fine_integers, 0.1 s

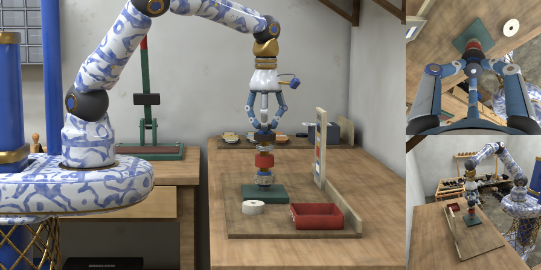R 530 18 213, 0 1 -100, -94 -34 -1, 32, tips 0 -23 146, 20 12 146, -21 11 146. Base. Camera 338 -1628 457, 2 99 -16, 100 -2 0
52987,1776,21342,-25687,17975,5,3150,0,-2343,14588,2046,1196,14559,-2140,1113,14581,0,0,0

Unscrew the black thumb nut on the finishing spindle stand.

53004,1774,21678,-25604,18090,0,3218,0,-2447,14589,2143,1251,14558,-2256,1169,14587,8,9,5
